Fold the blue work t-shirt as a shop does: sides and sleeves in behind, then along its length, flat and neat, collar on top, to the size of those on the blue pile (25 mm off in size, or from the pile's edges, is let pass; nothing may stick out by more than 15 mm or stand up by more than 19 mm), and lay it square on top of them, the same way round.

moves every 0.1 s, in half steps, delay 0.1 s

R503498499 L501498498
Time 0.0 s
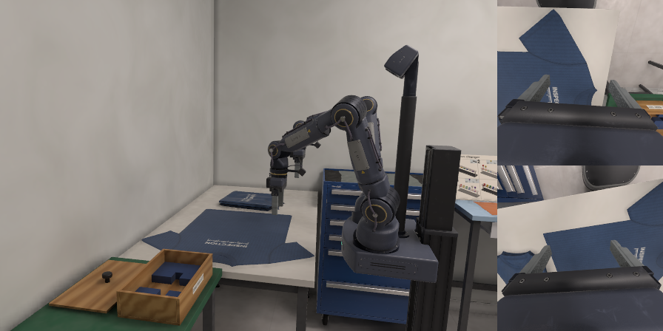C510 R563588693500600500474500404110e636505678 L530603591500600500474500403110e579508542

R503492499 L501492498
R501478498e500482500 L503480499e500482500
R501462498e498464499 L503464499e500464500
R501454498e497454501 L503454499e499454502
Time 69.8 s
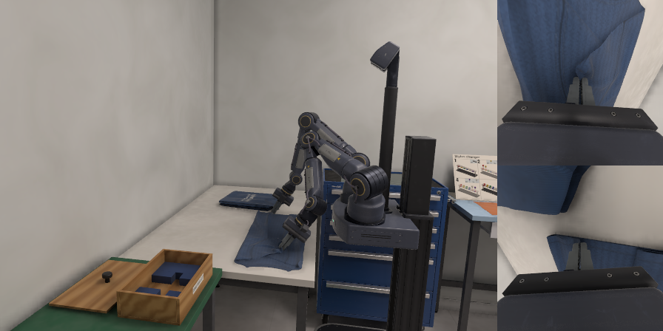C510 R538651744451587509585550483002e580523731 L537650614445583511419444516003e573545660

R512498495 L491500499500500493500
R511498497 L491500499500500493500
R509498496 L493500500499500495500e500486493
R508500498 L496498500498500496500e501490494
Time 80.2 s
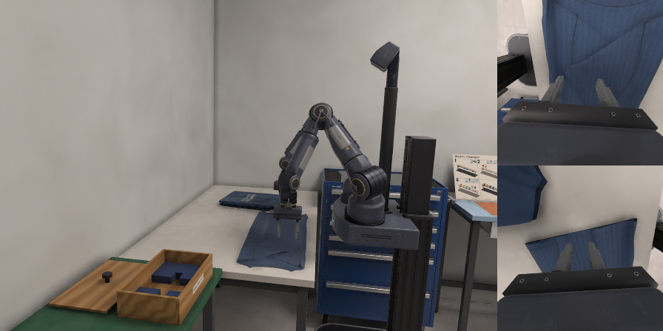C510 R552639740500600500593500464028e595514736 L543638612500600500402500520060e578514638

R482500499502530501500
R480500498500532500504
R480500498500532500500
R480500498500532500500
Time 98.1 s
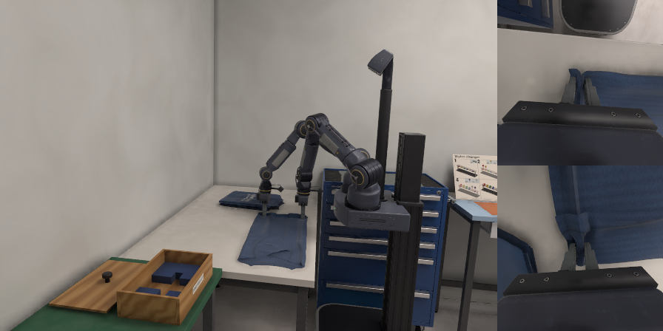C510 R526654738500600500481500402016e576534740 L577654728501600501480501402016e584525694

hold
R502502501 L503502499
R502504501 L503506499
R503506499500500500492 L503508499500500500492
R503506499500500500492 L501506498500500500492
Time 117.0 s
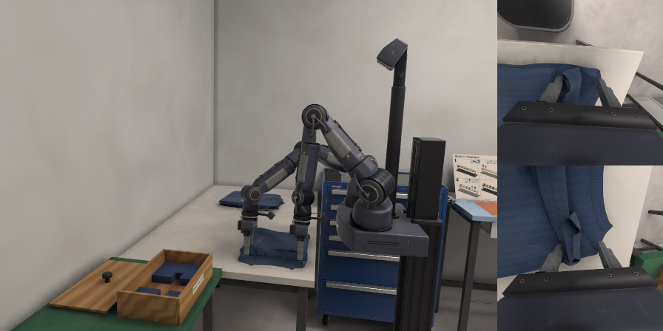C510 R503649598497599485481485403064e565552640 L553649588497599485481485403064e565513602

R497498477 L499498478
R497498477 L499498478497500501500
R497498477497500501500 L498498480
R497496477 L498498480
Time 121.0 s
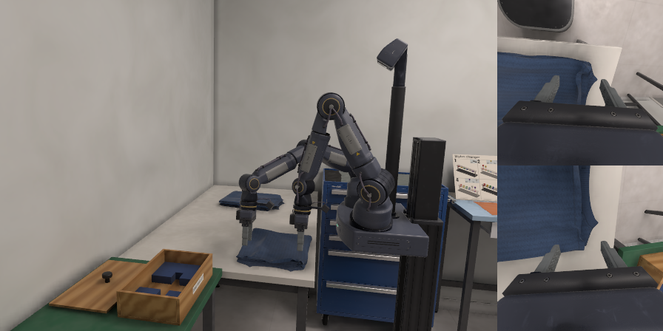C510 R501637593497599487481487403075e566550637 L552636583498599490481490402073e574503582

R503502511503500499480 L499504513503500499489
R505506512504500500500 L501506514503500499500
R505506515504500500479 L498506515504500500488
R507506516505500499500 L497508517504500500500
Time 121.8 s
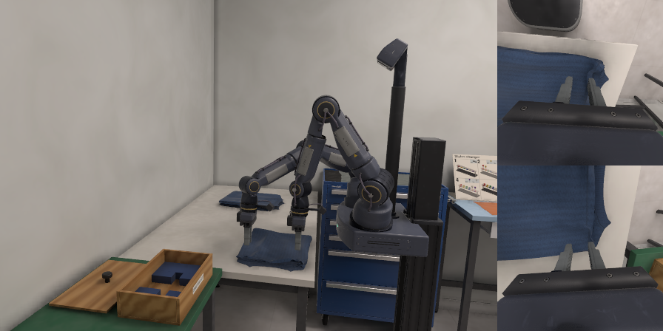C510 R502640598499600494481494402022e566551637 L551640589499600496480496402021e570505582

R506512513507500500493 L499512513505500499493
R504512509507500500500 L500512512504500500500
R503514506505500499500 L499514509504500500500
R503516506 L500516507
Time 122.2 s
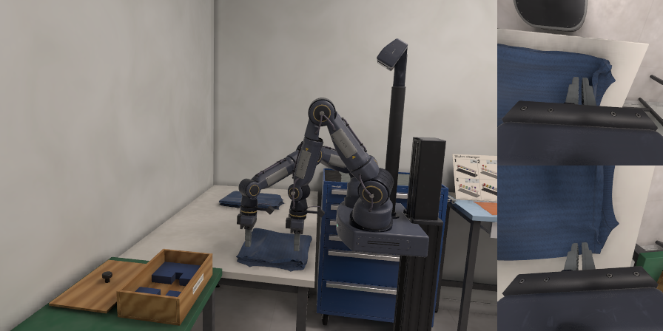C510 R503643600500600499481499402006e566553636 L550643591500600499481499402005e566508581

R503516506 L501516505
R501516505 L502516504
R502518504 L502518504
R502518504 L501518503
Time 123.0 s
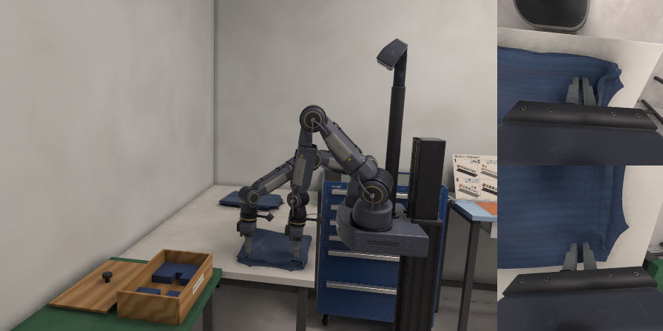C510 R503650601500600500481500402010e565558636 L550650592500600500480500402005e560514585

R502510501 L502510501500500500497
R502508501500500500497 L502508501
R503508502500500500497 L501508503
L501504503500500500509
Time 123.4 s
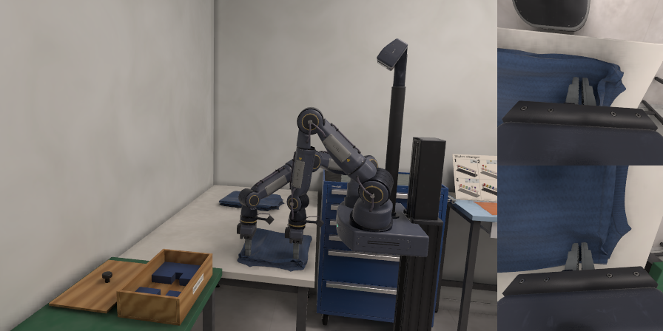C510 R503653601500600500481500402004e565560636 L550653592500600500480500402005e558516587

hold
hold
hold
hold
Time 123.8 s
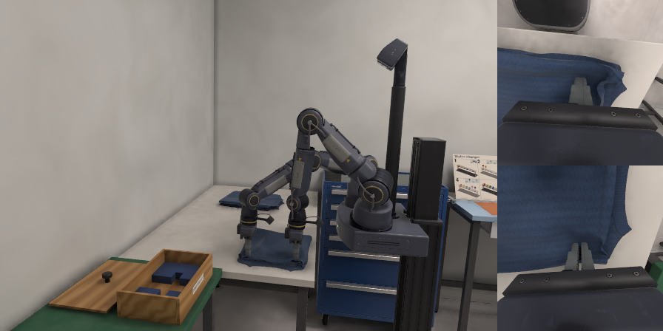C510 R503653601500600500481500402004e565560636 L550653592500600500480500402001e557517587

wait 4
R503502502500500500507 L503502499499500502508
R503502499
R501502498500500500516 L502502497500500500517
R501502494 L501502494
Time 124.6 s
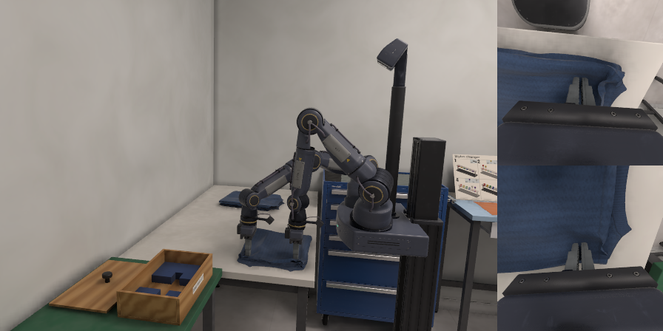C510 R503653601500600500481500402004e565560636 L550653592500600500480500402004e557516588

R501502491500500500523 L501502491498500499521
R502504492 L501502491
R502504492498500499510 L500502488497500501509
R502502489 L501502487
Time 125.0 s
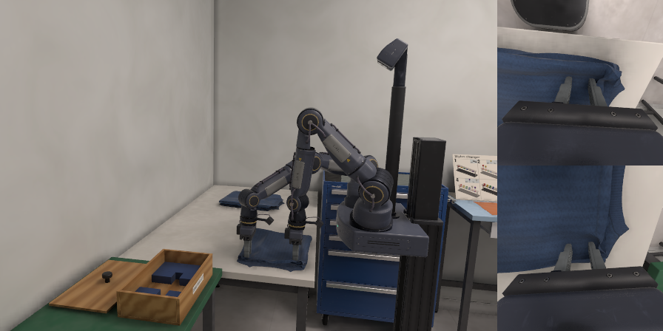C510 R502653600500600500481500402029e565562635 L549653591500600499480499402030e557516586

R502502489497500501509 L500502488497500501510
R500502488 L500502488
R502502489498500499509 L500502488500500500509
R502502489 L501502487
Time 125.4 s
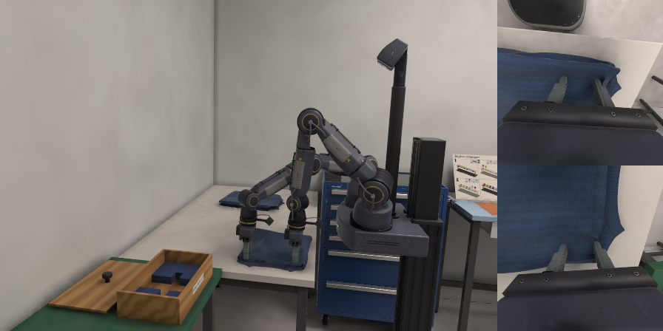C510 R502653598499600498481498402048e565563634 L549653589500600498480498402048e557516586

R502502489498500499509 L501502487497500501510
R502502489497500501500 L500502488
R501502491497500501508 L500502488497500501509
R502502489 L500502488
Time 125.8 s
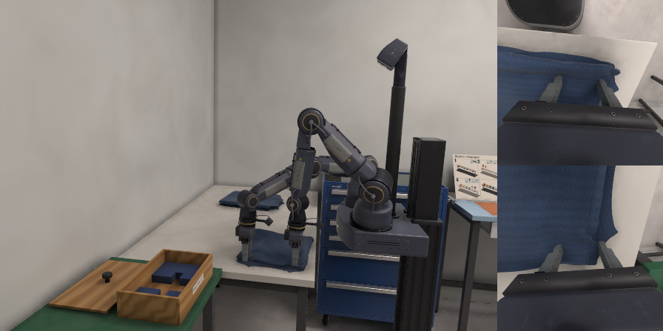C510 R501653595500600498481498402066e565566634 L548653587499600498480498402065e557516584

R502502489 L502502489497500501500
R501500491 L501502491
R501502494497500501500 L501502494
R502502497
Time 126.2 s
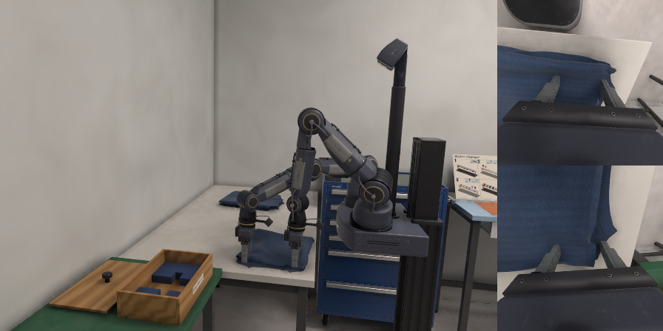C510 R501653593500600498481498402074e565569633 L548653585499600497480497402074e557516583

L502502497
hold
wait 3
B500502500
B500503500
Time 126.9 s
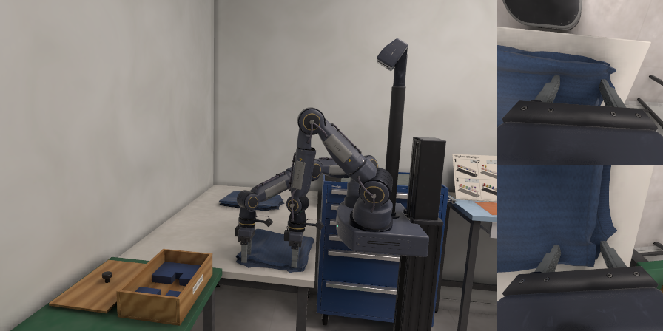C510 R501653593499600497481497402074e565569633 L548653584499600497480497402074e557516583

B500504500
B500505500
B500506500
B500507500
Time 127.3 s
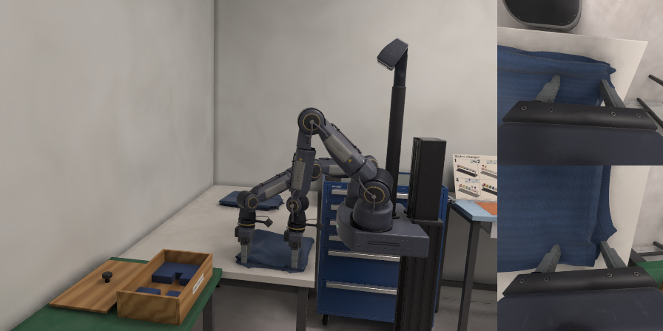C510 R501653592499600497481497402074e565569631 L548653583499600497480497402074e557516581

B500508500
B500509500
B500509500
B500510500
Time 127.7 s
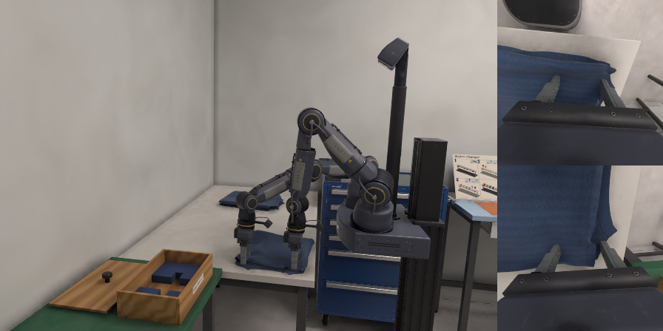C510 R500653588499600497481497402074e564569628 L547653579499600497480497402074e556516578

B500511500
B500511500
B500511500
B500511500
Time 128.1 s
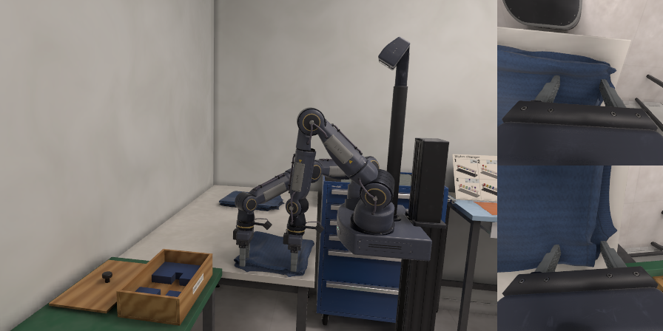C510 R499653584499600497481497402074e564569624 L546653575499600497480497402074e555516574

B500511500
B500511500
B500511500
B500511500
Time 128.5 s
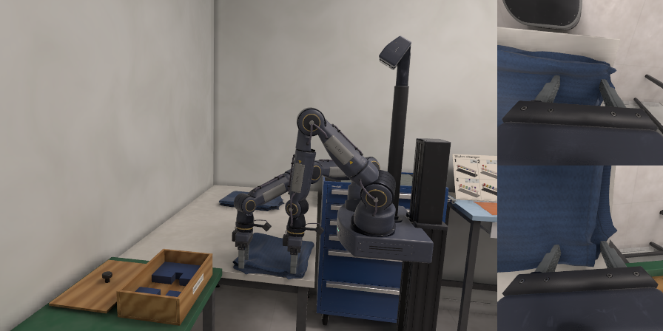C510 R498653580499600497481497402074e563569620 L545653571499600497480497402074e555516569

B501510500
B501510500
B500509500
B500508500
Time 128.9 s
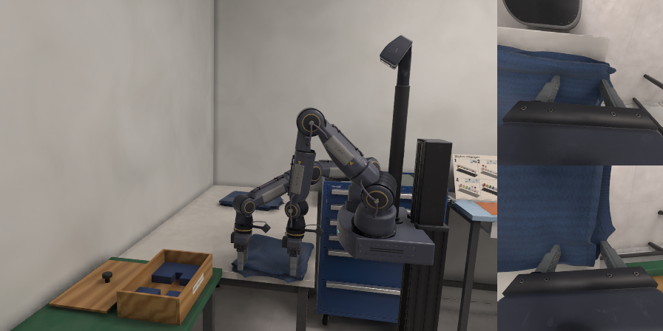C510 R497653576499600497481497402074e562569615 L544653567499600497480497402074e553516565

B500507500
B500506500
B500505500
B500504500
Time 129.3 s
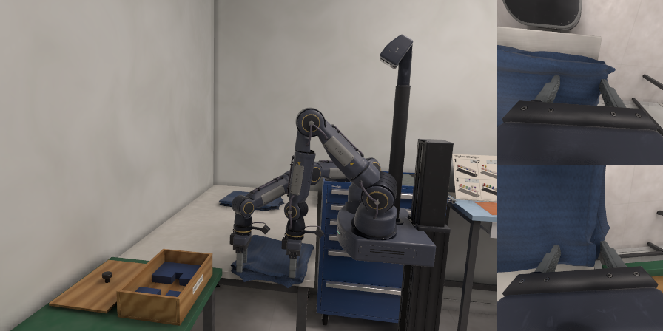C510 R497653573499600497481497402074e561569613 L544653564499600497480497402074e553516562

hold
B500501500
B500503500
B500512500
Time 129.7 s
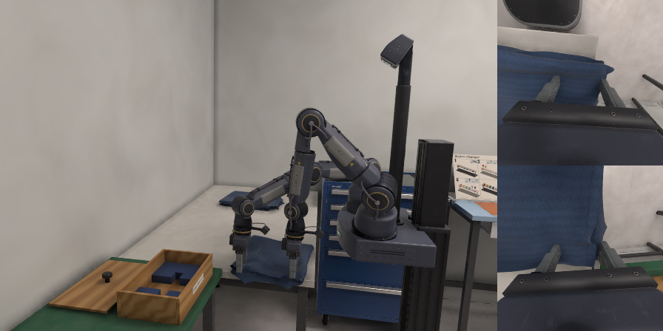C510 R497653572499600497481497402074e561569611 L543653562499600498480497402074e553516561

B500521500
B500523500
B500514500
hold
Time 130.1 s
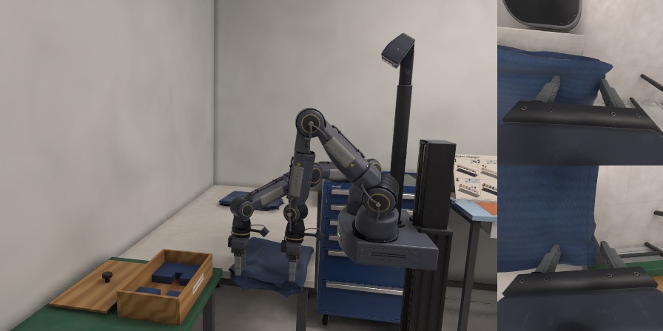C510 R495653565499600497481497402074e560569605 L542653556499600498480497402074e551516554

hold
hold
hold
hold
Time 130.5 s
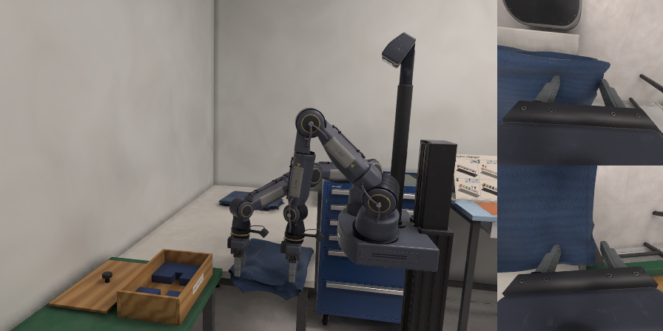C510 R495653564499600497481497402073e559569604 L542653555499600497480497402074e551516553

hold
R502498501500500500500 L502498501500500500500
hold
hold
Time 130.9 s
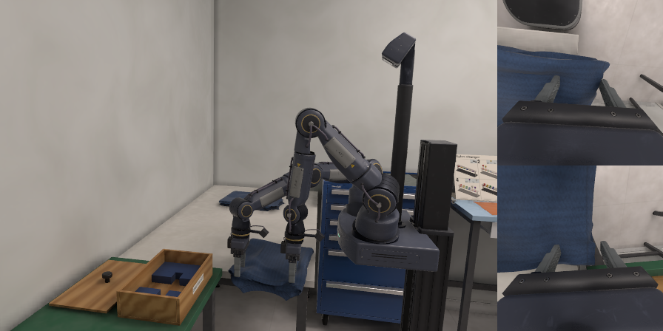C510 R495652564499600497481497402074e559569604 L542653555499600498480498402074e551516553

R503500502
hold
hold
hold
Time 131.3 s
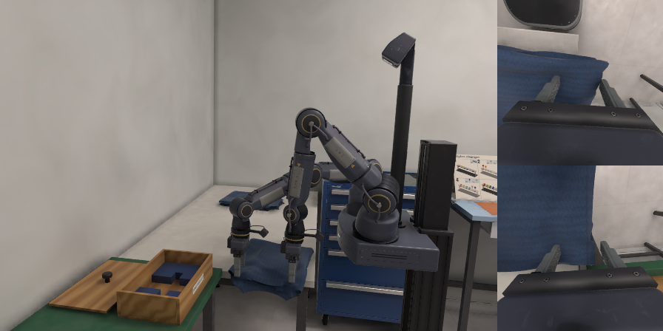C510 R495652564499600497481497402073e559569604 L542652555499600498480498402074e551516553

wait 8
R502494501 L502494501
R502488501 L504488500
R503480502 L506480501
R503472502 L507474500500500500500
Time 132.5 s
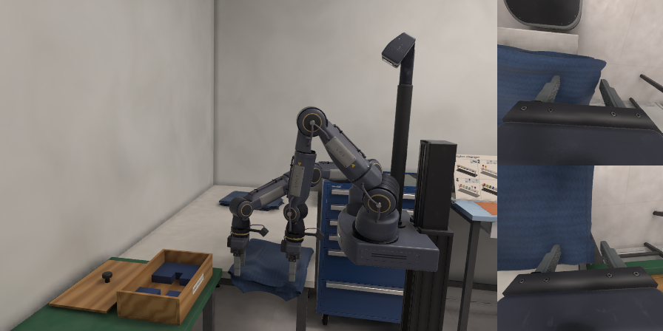C510 R495651564499600497481497402074e559568604 L542651554499600498480498402074e552515552

R502466501 L507470500
R503466502 L508468498503500499500
R503466502 L507468500
R503468502 L507468500
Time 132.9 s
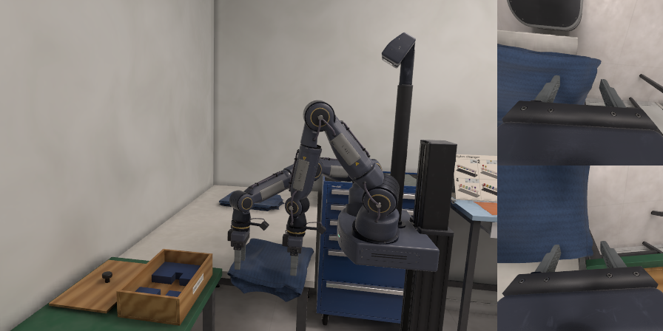C510 R495645564499600497481497402074e560563604 L543645554500600499480499402074e557510548

R503468502 L509468501
R502470504 L509472501
R503476502 L507478500501500498500
R503484502 L504484500
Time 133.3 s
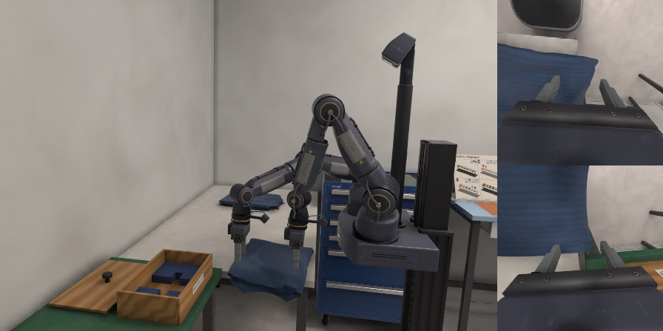C510 R495639564499600497481497402074e561559604 L545639554500600499480499402074e563506544

R503492502 L503490499
hold
hold
hold
hold
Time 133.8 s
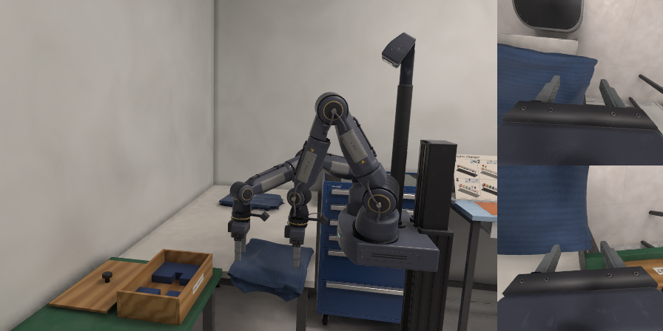C510 R495638564499600497481497402074e561557604 L545638554500600500480500402074e566504542

B500506500
B500515500
B500518500
B500512500
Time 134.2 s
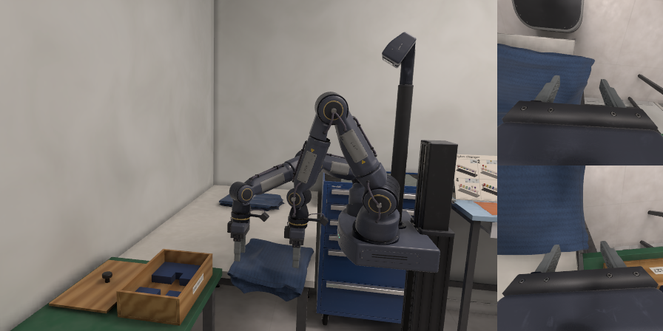C510 R495638561499600497481497402074e560557602 L544638550500600499480499402074e565504540

L501498503
B500501500
B500502500
B500503500
